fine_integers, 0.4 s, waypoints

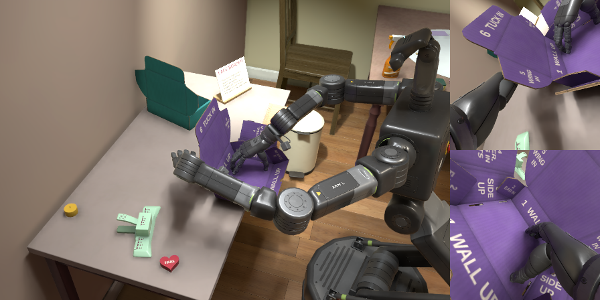R 498 216 815, 2 2 -100, 73 68 2, 96, tips 15 -11 122, 21 106 124, 4 106 124, -13 107 121, -28 103 103. L 603 452 893, 22 -5 -97, -57 81 -17, 29, tips 53 -105 74, 27 -144 96, 4 -153 102, -17 -145 97, -40 -123 85. Base. Camera -34 1242 1861, 41 -65 -64, -84 -54 2
49838,21642,81479,12454,28751,352,9600,1540,-1050,12238,2110,10620,12404,415,10626,12441,-1283,10705,12114,-2775,10332,10280,60258,45182,89303,-9014,27957,-1657,2876,5307,-10471,7420,2668,-14360,9634,437,-15333,10203,-1731,-14497,9729,-3960,-12256,8497,0,0,0

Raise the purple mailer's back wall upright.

49590,21475,79797,12509,28784,231,9568,1949,-809,12251,2103,10613,12421,509,10529,12655,-1277,10688,12119,-2794,10494,10246,57051,44577,93046,-7611,28273,-322,2877,5539,-10432,7419,2676,-14354,9622,486,-15335,10188,-1724,-14501,9724,-3971,-12294,8453,-12,10,-2
